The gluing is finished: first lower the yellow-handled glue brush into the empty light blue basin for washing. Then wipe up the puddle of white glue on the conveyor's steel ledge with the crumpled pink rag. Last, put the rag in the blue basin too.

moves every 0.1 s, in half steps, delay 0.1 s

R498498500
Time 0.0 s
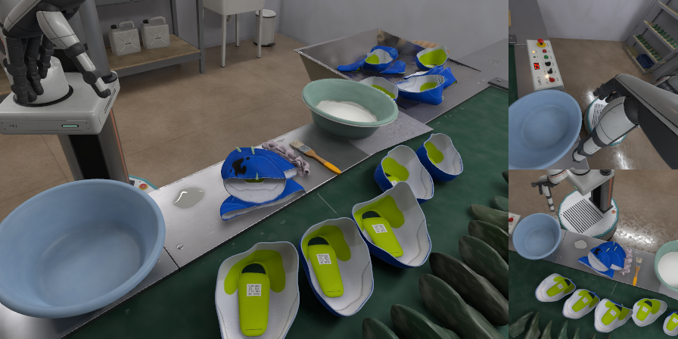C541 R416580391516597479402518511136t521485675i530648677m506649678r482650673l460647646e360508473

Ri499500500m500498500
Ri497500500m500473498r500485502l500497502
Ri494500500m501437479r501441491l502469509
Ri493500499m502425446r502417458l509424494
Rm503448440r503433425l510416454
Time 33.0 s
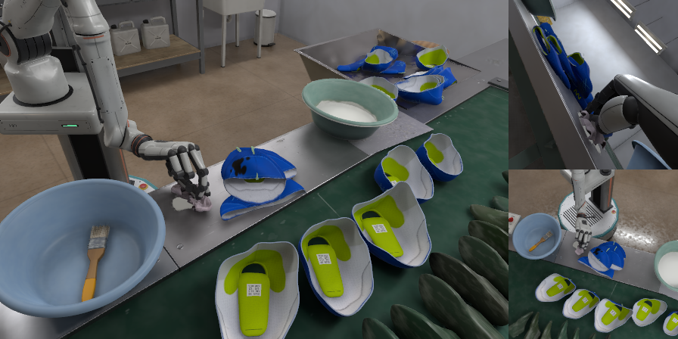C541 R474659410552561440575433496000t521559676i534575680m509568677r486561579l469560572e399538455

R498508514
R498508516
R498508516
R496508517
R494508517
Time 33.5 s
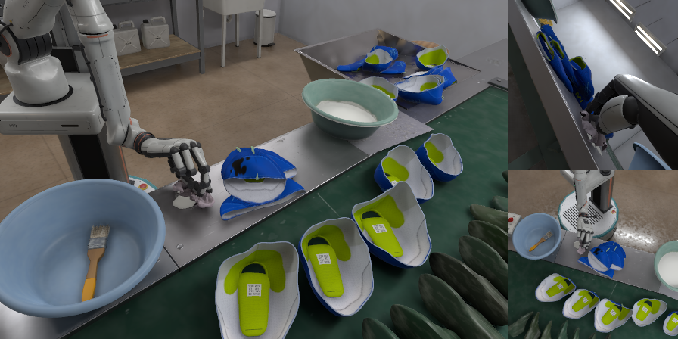C541 R474660414552561440574433496000t521559676i534575680m509568677r486561579l469560572e400538457

R490508516
R488508514
R485508510
R483508509
R481508507
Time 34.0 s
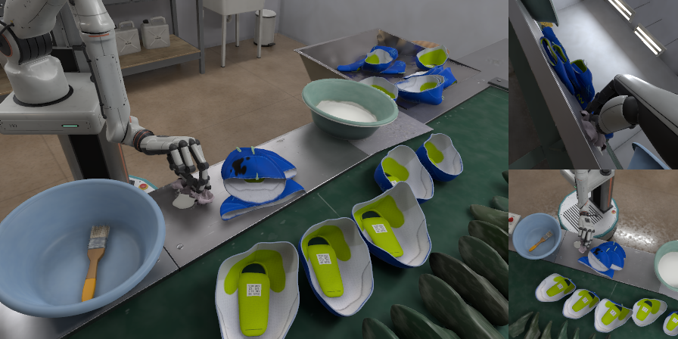C541 R473660417552561440574433496000t522560676i534575680m509568677r486561579l469560572e400537458

R480508505
R480508505
R478508503
R478508501
R480508499
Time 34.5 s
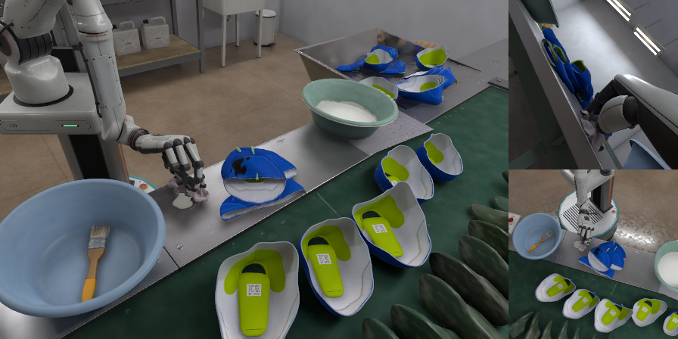C541 R469660418552561440574433496000t522560676i534575680m509568677r486561579l469560572e400537458

R479508497
R481508497
R481508495
R481508493
R481508493
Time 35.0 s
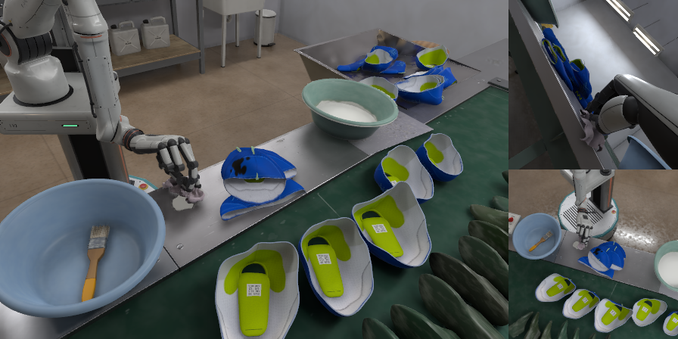C541 R466660417552561441574433497000t522560676i535575680m509568677r486561579l469560572e399537456

R481508493
R480508491
R482508490
R484508488
R484508486
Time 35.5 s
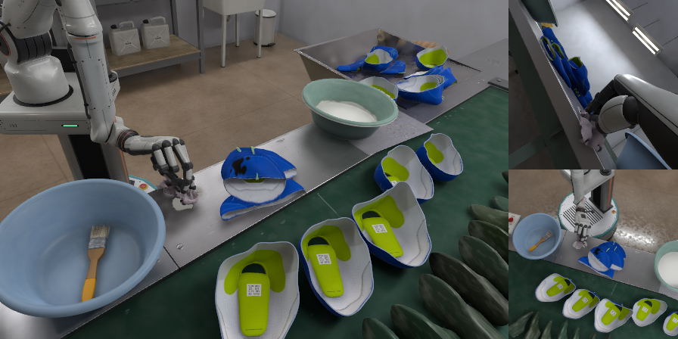C541 R462660415552561441574433497000t522560676i535575680m509568677r486561579l469560572e397537453

R486508486
R488508486
R488508484
R489508483
R490508485
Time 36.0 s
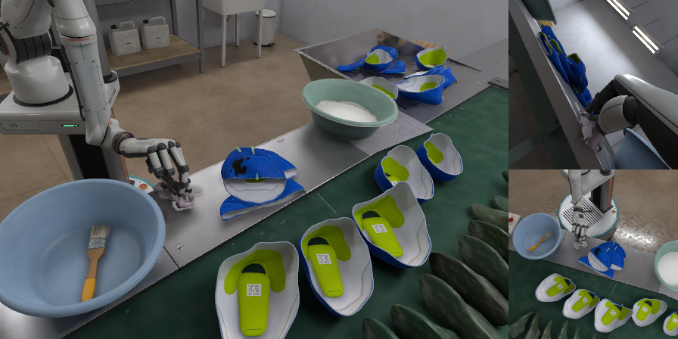C541 R460660412552561441574433496000t522560676i535575680m509568677r486561579l469560572e395537450

R489508483
R489508483
R490508485
R489508483
R489508483
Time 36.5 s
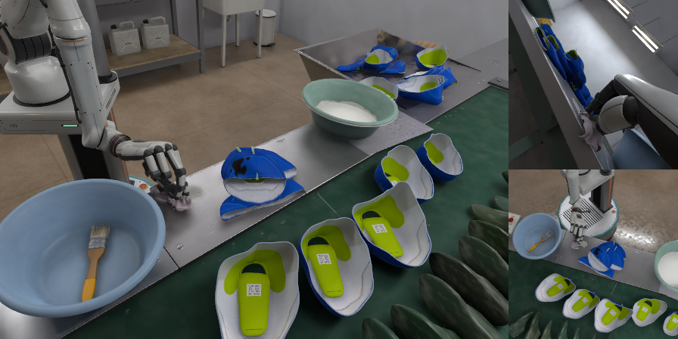C541 R459660408552561441574433496000t522560676i535575680m509568677r486561579l469560572e393537448

R489508483
R489508483
R491508483
R494508485
R498508484
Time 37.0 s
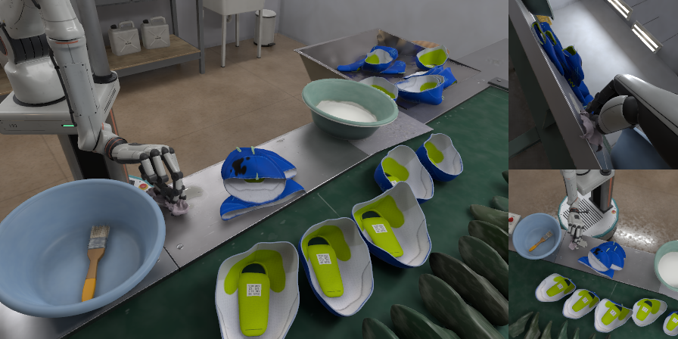C541 R458660405552561441574433496000t522560676i535575680m509568677r486561579l469560572e391537446

R500508484
R504508485
R506508487
R508508489
R507508491
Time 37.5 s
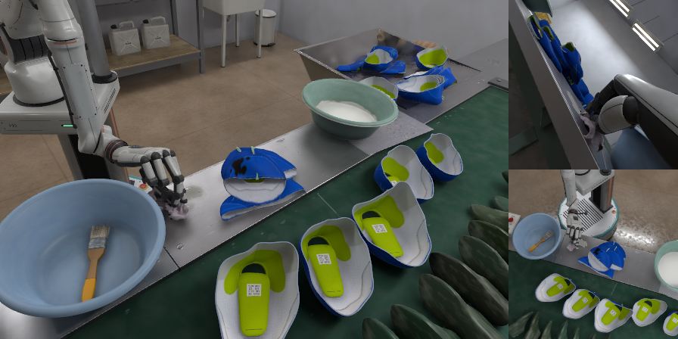C541 R459660402552562441575434496000t522560676i534575680m509568677r486561579l469560572e390537445

hold
R500508498
hold
hold
R500508498
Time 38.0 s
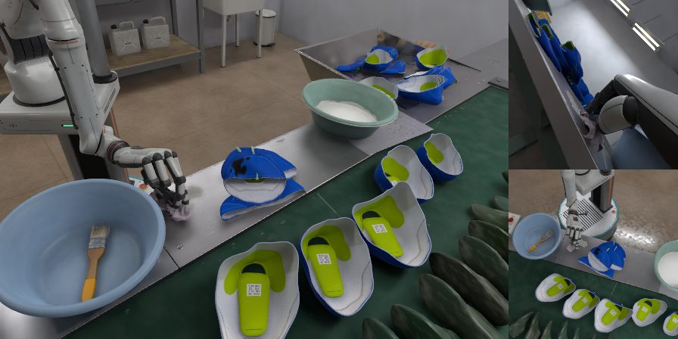C541 R460660402552561440575434496000t522560676i534575680m509568677r486561579l469560572e391537445

R505508495500500498500
R511508494
R514508496
R512506500
R511508504
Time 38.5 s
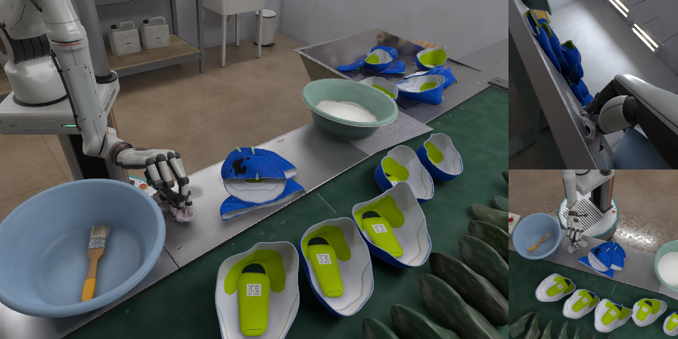C541 R463660401552561440574433496000t522559676i534575680m509568677r486561579l469560572e392538445

R509508509
R510508511
R510508511
R508508511
R508508511
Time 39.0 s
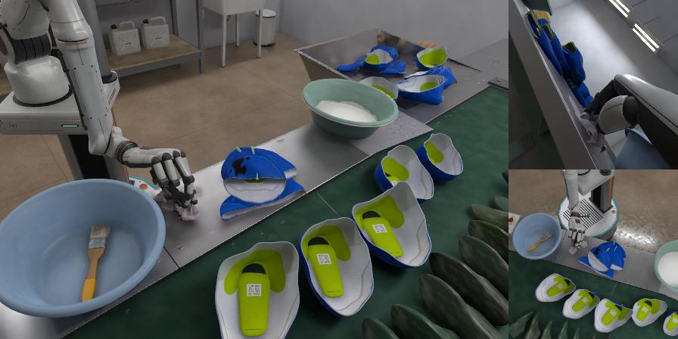C541 R466660402552560440574433497000t521560676i534575680m509568677r486561579l469560572e394538447

R508508511
R508508511
R508508513
R508508513
R506508513
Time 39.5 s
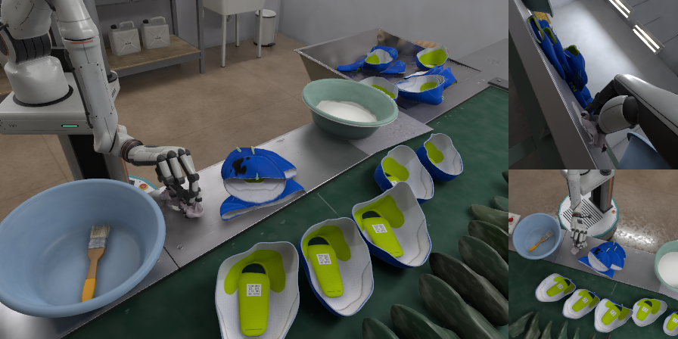C541 R469660405552560440574433497000t521560676i534575680m509568677r486561579l469560572e396538449

R504508516
R504508516
R504508516
R502508516
R500508516
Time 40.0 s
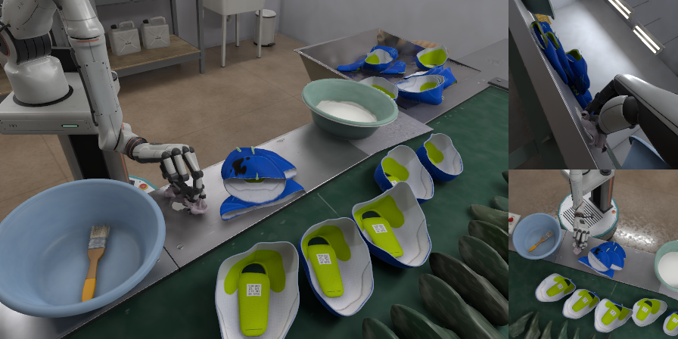C541 R471660408552560440574433497000t521560676i534575680m509568677r486561579l469560572e397538452

R500508516
R498508516
R494508517
R490508516
R488508514
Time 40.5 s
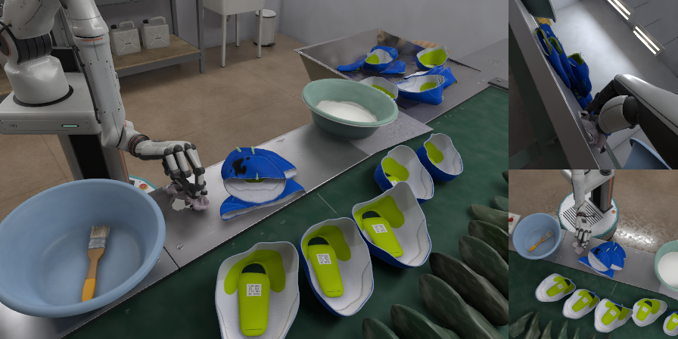C541 R471660412552560440574433497000t522560676i534575680m509568677r486561579l469560572e399538454

R485508510
R481508507
R480508501
R479508497502500502500
R481508495
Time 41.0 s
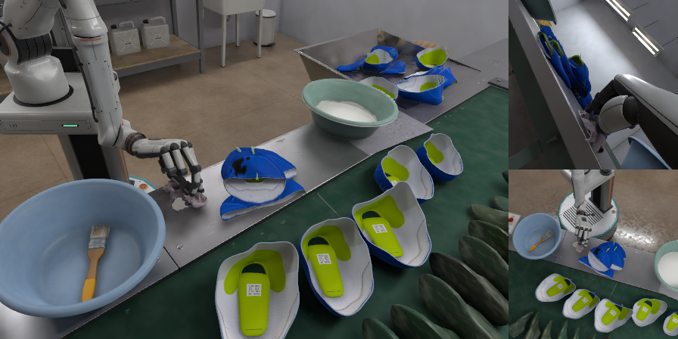C541 R468660413553560440574432497000t522560676i535575680m509568677r486561579l469560572e399538454

R483510492
R484510490
R484508488
R484508486
R486510486
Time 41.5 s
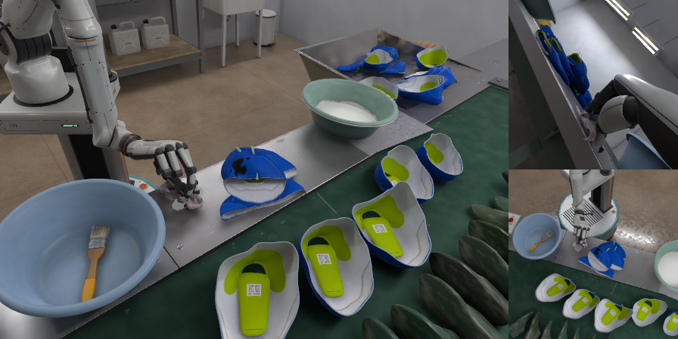C541 R465660411553560440574433497000t522560676i535575680m509568677r486561579l469560572e396538451

R486508486i495482493
R486508486
R488508486
R488508486
R486508486
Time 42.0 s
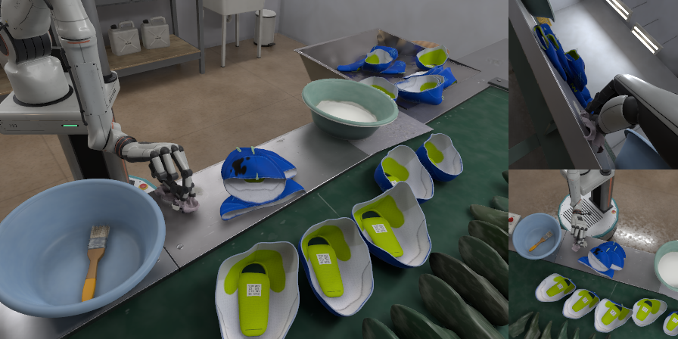C541 R463660408553560440574433497000t522560676i535575680m509568677r486561579l469560572e395538449

R486508486
R488508486
R488508488
R488508490
hold
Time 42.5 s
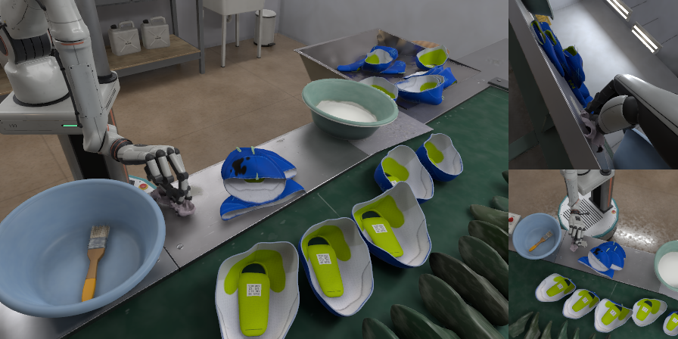C541 R461660405553560440574433497000t522560676i535575680m509568677r486561579l469560572e393538446

hold
hold
R497492496500500502500
R497480492501500506500
R498452486501500508500t502521492i495484494m499491495
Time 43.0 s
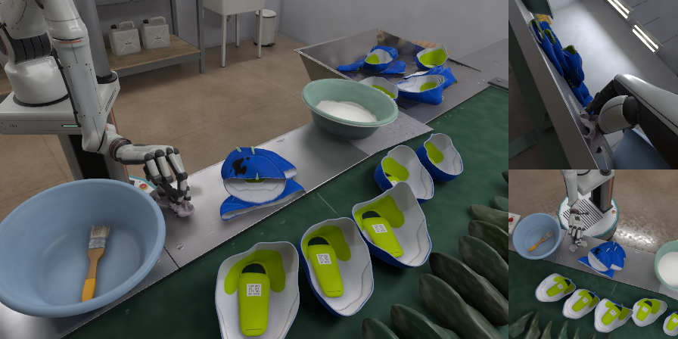C541 R461659404552561440575434497000t522560676i535575680m509568677r486561579l469560572e392537446

R498422484499498508500t501517494i496486495m499493497
R498402484499498510500t502520492i496484494m499492495
R499396482500498512500t502524490i495482493m498490494
R499392482500498512500
R499390480499500510500m499490495
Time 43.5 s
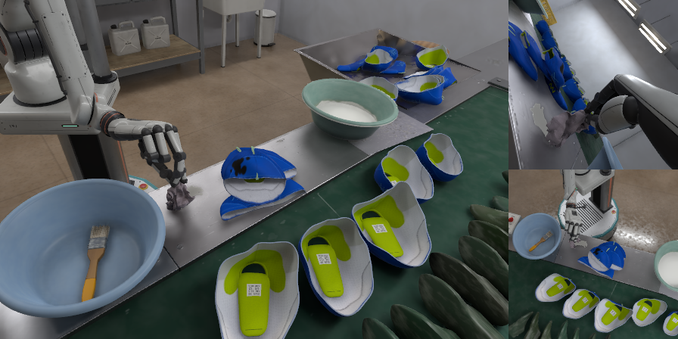C541 R461636399547566441581441498000t522559676i536575680m508567676r486561579l469560572e375518459

R499396482499500510500
R502408484499498508500
R500434488499498506500
R497462492501500504500
R497480496
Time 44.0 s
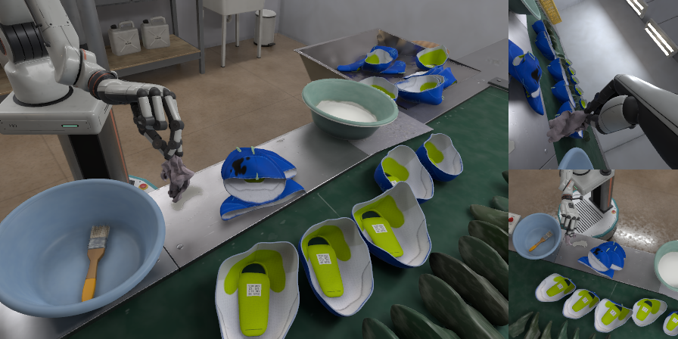C541 R462613395542569441585448500000t522559676i535575680m509567676r486561579l469560572e355506476

Rt501518493i495485494m499493496
Rt500511496i497489496m500497498
Rt500510497
hold
hold
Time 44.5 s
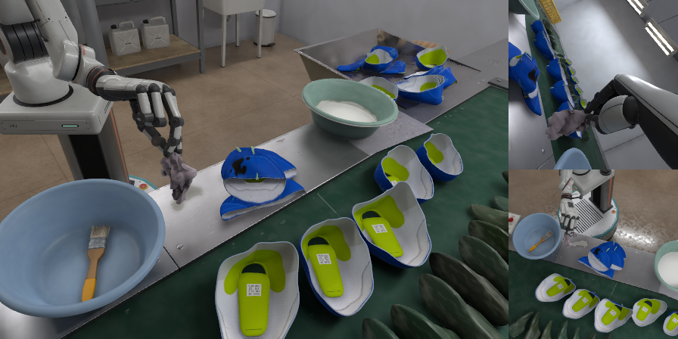C541 R462612394542569441585448499000t523559676i536575679m509568677r486561579l469560572e354506477

hold
hold
hold
hold
hold
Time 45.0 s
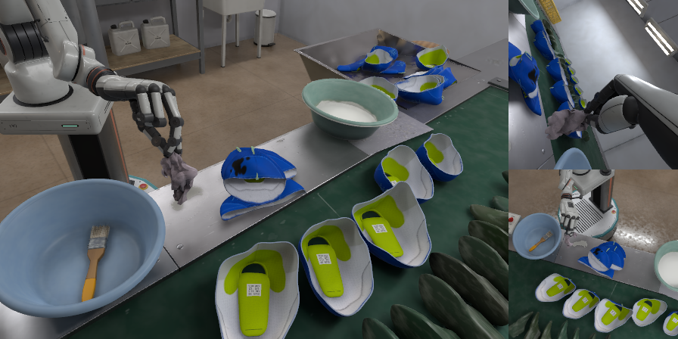C541 R462612394542569441585448499000t523559676i536575679m509568677r486561579l469560572e354506477

hold
hold
hold
hold
hold
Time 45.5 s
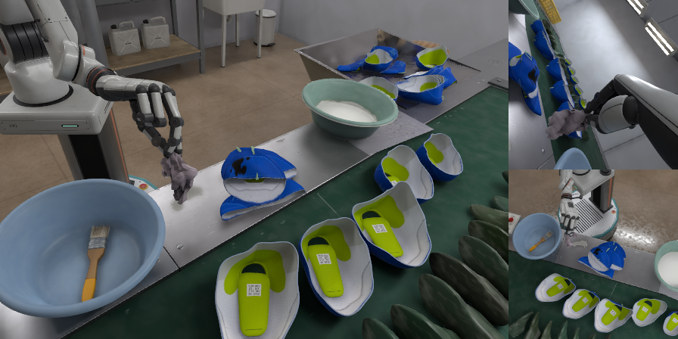C541 R462612394542569441585448499000t523559676i536575679m509568677r486561579l469560572e354506477

hold
hold
hold
hold
hold
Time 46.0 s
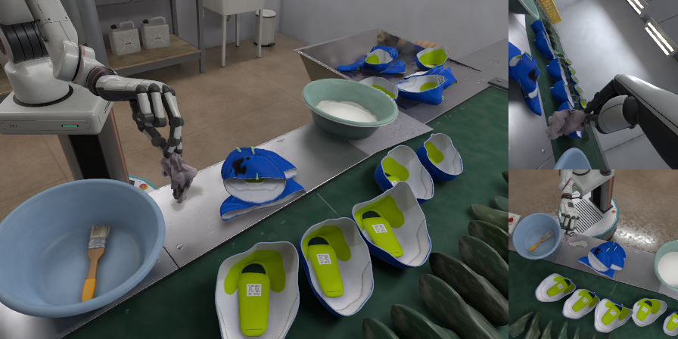C541 R462612394542569441585448499000t523559676i536575679m509568677r486561579l469560572e354506477

hold
hold
hold
hold
hold
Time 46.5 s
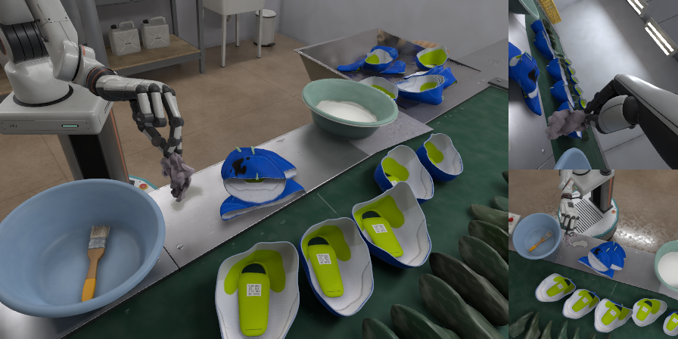C541 R462612394542569441585448499000t523559676i536575679m509568677r486561579l469560572e354506477

hold
hold
hold
hold
hold
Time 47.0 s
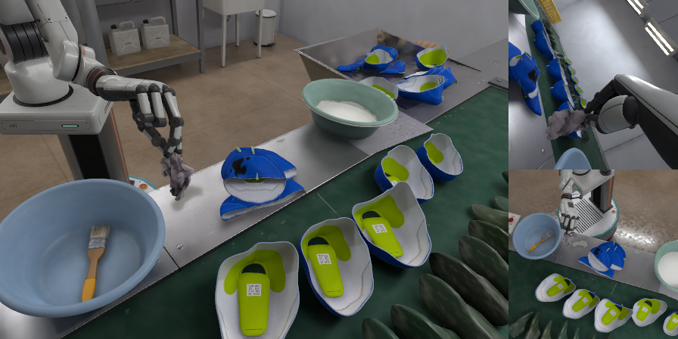C541 R462612394542569441585448499000t523559676i536575679m509568677r486561579l469560572e354506477

hold
hold
hold
hold
hold
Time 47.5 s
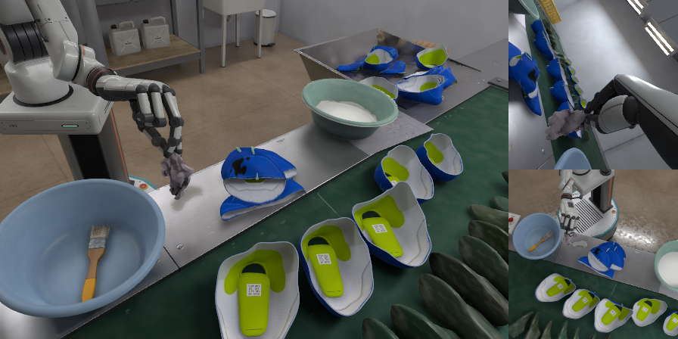C541 R462612394542569441585448499000t523559676i536575679m509568677r486561579l469560572e354506477

hold
hold
hold
hold
hold
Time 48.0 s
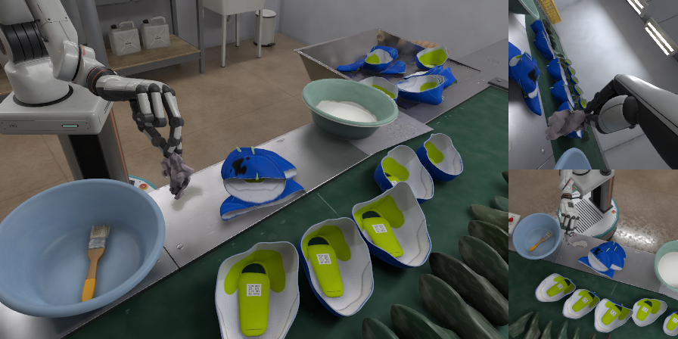C541 R462612394542569441585448499000t523559676i536575679m509568677r486561579l469560572e354506477

hold
hold
hold
hold
hold
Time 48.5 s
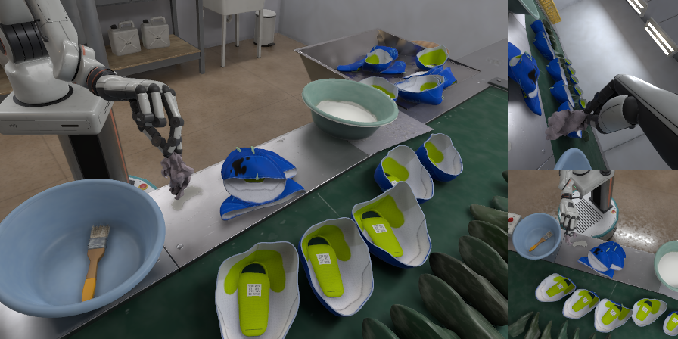C541 R462612394542569441585448499000t523559676i536575679m509568677r486561579l469560572e354506477

hold
hold
hold
R493508507500496500500
R486522516502492500500
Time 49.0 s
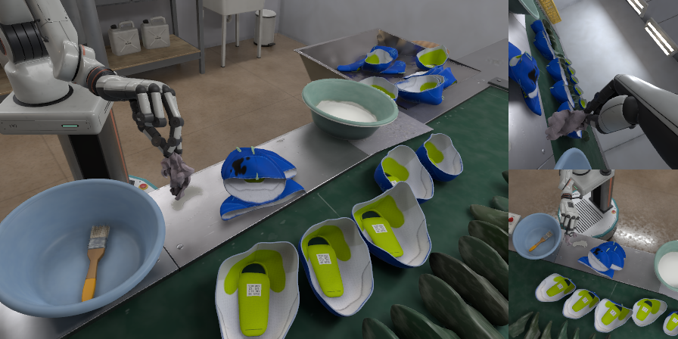C541 R461613395542569441585448500000t523559676i536575679m509568677r486561579l469560572e354506477

R476542528502486500500
R467560539504480499500
R461576548506476499500t500512496
R461580552506476499500t500514495i495488496m499494498
R474580546506486497500t501517494i495487495m499493497
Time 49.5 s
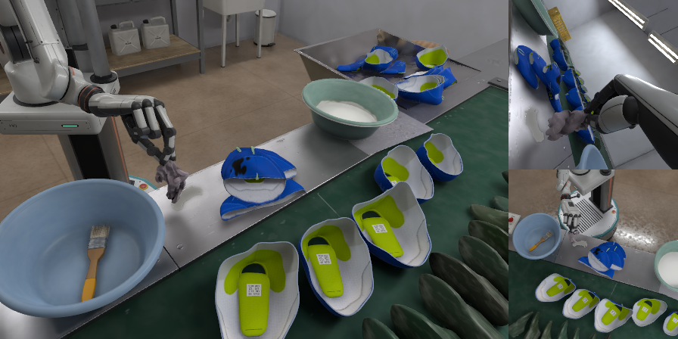C541 R453630407552571452584447514000t523559676i536575680m509568677r486561579l469560572e358509467

R497570533503500493500t501520493i495485495m499492496
R513562522501510492500t502523491i495484494m499491495
R524550511499518492500t502525490i494482493m498490494
R527546508499522492500m498490494
R530546510499522490500
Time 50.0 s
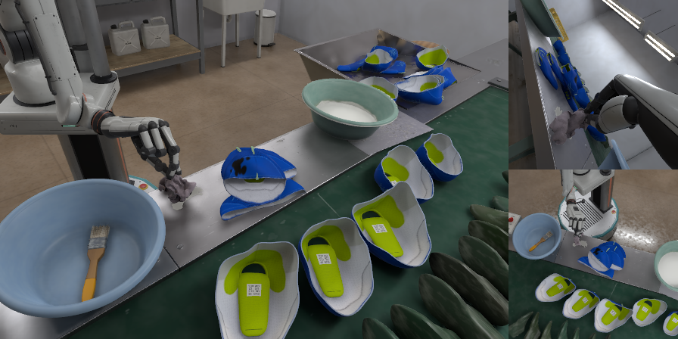C541 R456644412553568449581442507000t522559676i535575680m508566676r486561579l469560572e372517458

R534548511497518490500
R538546511497512490500
R540544510499508490500
R538540511499506492500
R531530508499504494500
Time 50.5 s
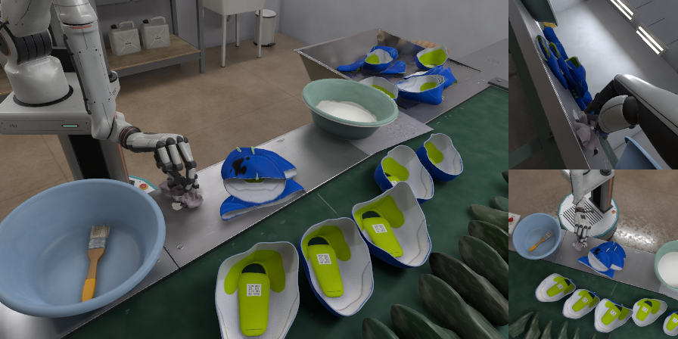C541 R468659414551562441575435497000t522559676i535575680m507566676r486561579l469560572e397535455

R521520503
R508514499
R502512500
hold
hold
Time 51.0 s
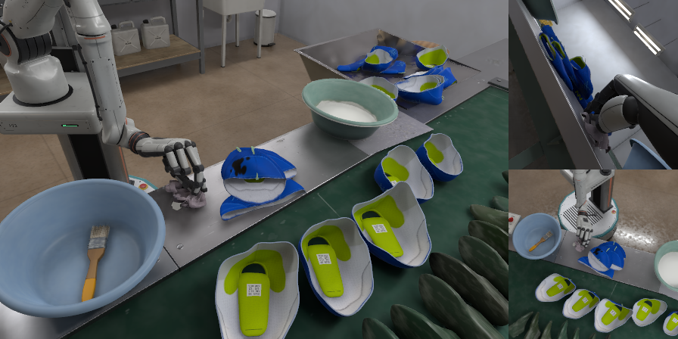C541 R471660414552561440574433497000t521561676i535576680m507567677r486561579l469560572e400538456

R500510502
R503508506
R506508511
R506508513
R502506514
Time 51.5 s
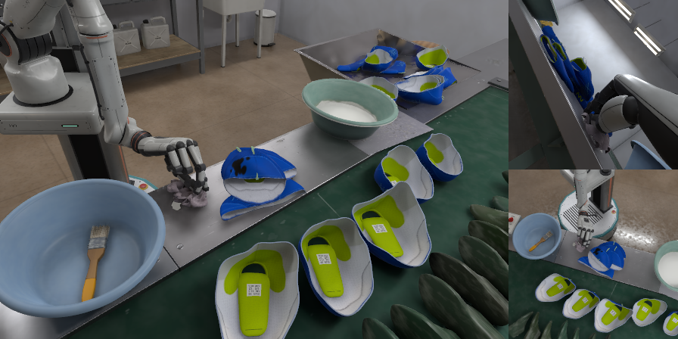C541 R472660416552561440574433497000t521561676i535576680m507567677r486561579l469560572e400538457

R500506516
R496508517
R490508516
R486506512
R483508511
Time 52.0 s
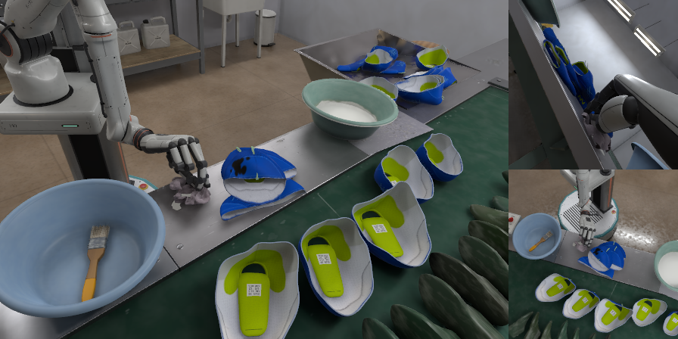C541 R472660419552560440574433497000t521561676i535576680m507567677r486561579l469560572e402538459

R481508507
R479508505
R478508501
R478508499502500502500
R479508495
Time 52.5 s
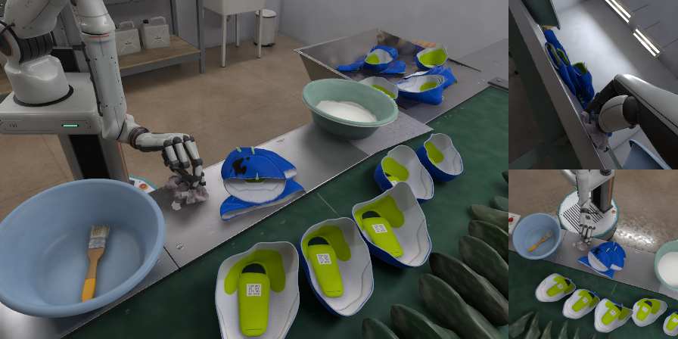C541 R469660421552560440574433497000t521561676i535576680m507567677r486561579l469560572e401538459

R481508493
R480508491
R480508489
R482510488
R482508488
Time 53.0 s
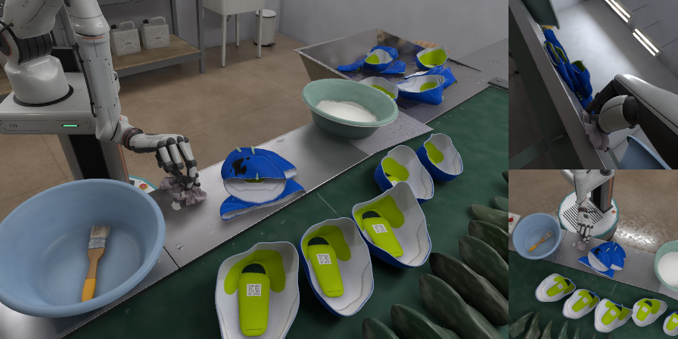C541 R465660419553561440574433497000t522561676i535576680m507567677r486561579l469560572e400538457

R482508486
R482508486
R484508486
R484508486
R486508484
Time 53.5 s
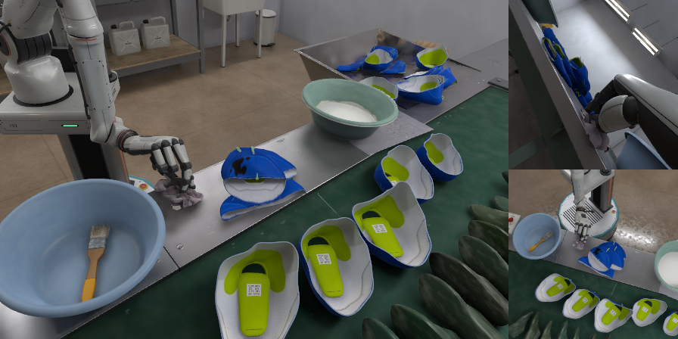C541 R462660416553561440574433497000t522561676i535576680m507567677r486561579l469560572e397538453

R488508484
R489508481
R489508481
R489508481
R491508483
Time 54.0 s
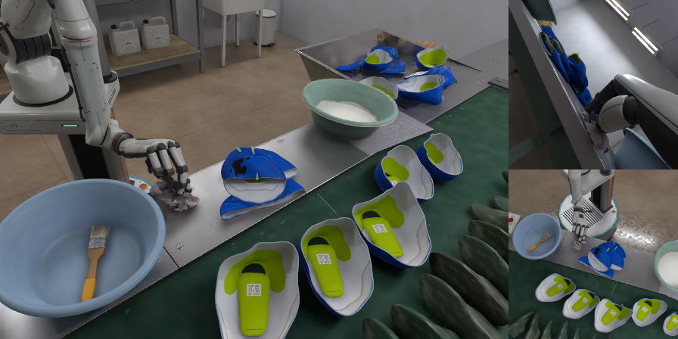C541 R460660412552561440574433497000t522561676i535576680m507567677r486561579l469560572e395538450

R491508481
R489508481
R489508483
R489508483
R487508482
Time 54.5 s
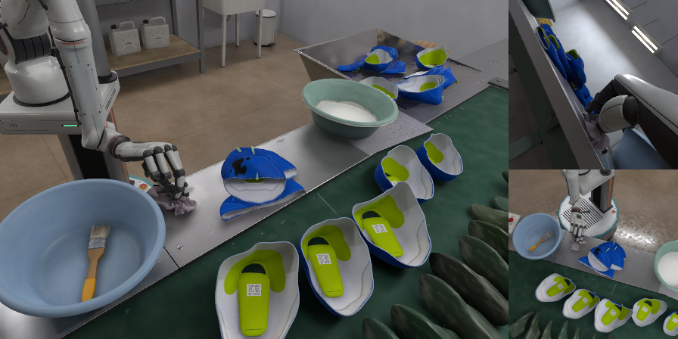C541 R459660409552561440574433497000t522561676i535576680m507567677r486561579l469560572e393538448

R488508484
R488508484
R488508484
R489508483
R491508481
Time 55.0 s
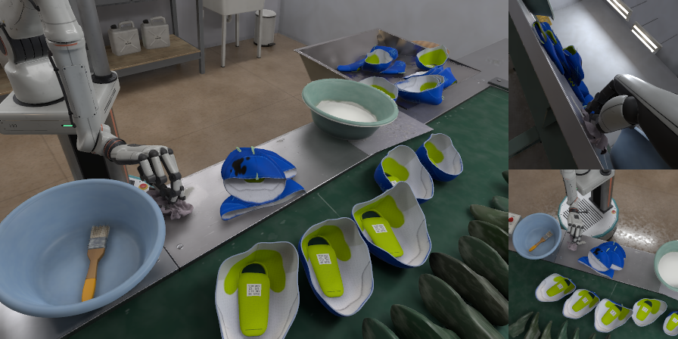C541 R457660405552561440574433497000t522561676i535576680m507567677r486561579l469560572e391538445

R495508482
R499508482
R504508483
R506508485
R509508491
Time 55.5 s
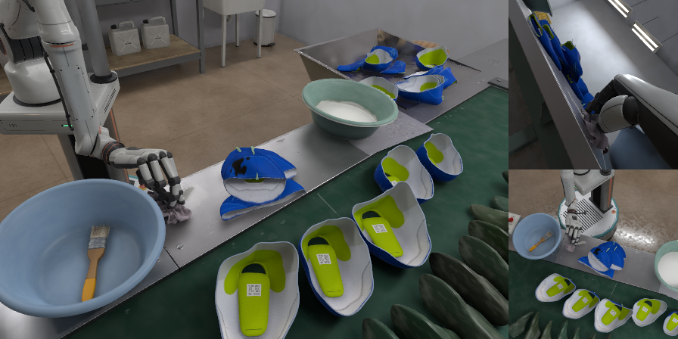C541 R458660401552561440574433497000t522561676i535576680m507567677r486561579l469560572e390538443

R510508497
R509508505
R507508509
R506508511
hold
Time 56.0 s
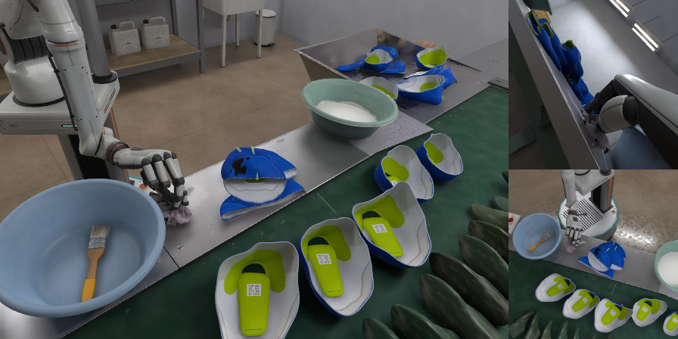C541 R461660401552561440574433497000t521561676i535576680m507567677r486561579l469560572e391538444

hold
hold
R499508508
R502508516
R503508520
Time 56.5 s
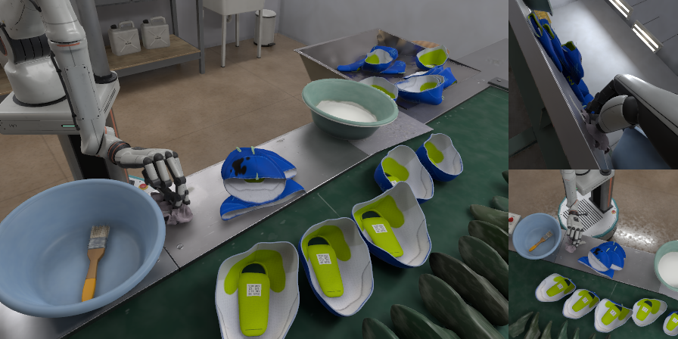C541 R461660402552561440574433497000t521561676i535576680m507567677r486561579l469560572e392538445

R501508520
R501508518
R501508520
R501508520
R499508518
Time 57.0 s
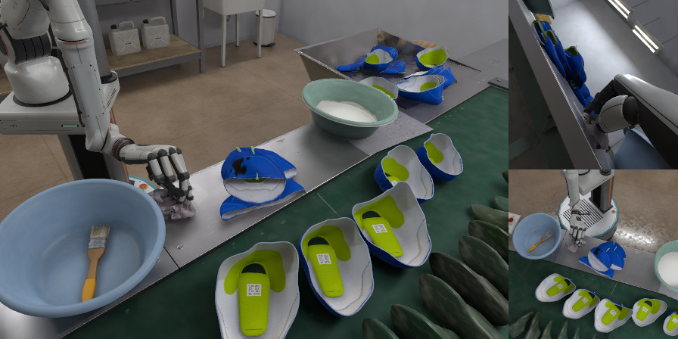C541 R462660407552561440574433497000t521561676i535576680m507567677r486561579l469560572e394538448

R501508518
R501508518
R503508518
R502506516
R504508516
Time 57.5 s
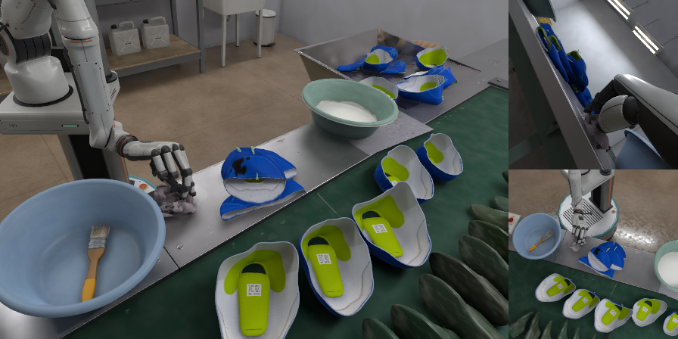C541 R464660411552561440574433497000t521561676i535576680m507567677r486561579l469560572e396538451

R506508515
R506508515
R508508513
R510508513
R508508513
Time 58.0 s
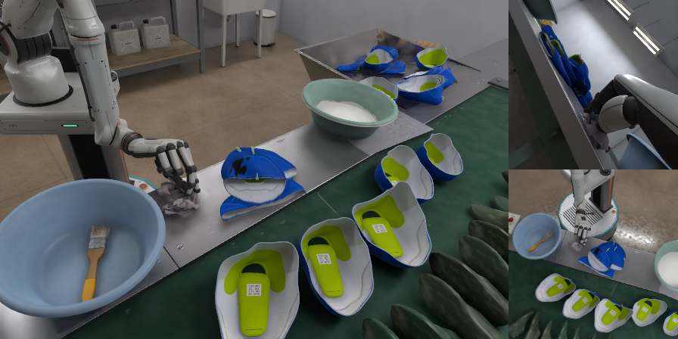C541 R466660414552561440574433497000t521561676i535576680m507567677r486561579l469560572e398538453

R508506513
R510506513
R508508513
R506508513
R502506514
